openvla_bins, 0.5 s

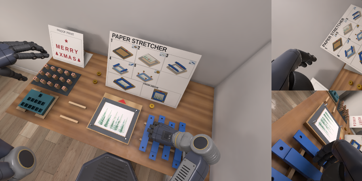R 104 211 602, 3 27 96, -95 -30 12, 37, tips 15 21 124, 21 73 125, 4 73 125, -13 73 122, -28 75 109. L -347 -82 443, 21 2 98, -71 69 14, 96, tips 15 12 123, 21 -106 124, 4 -106 125, -13 -107 122, -28 -104 102. Base. Camera 1470, 4 -47 -88

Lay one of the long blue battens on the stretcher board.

127 133 137 128 128 128 96 128 128 128 128 128 128 128 128 128 128 128 128 128 128 128 128 128 128 128 128 128 255 128 128 128 128 128 128 128 128 128 128 128 128 128 128 128 128 128 128
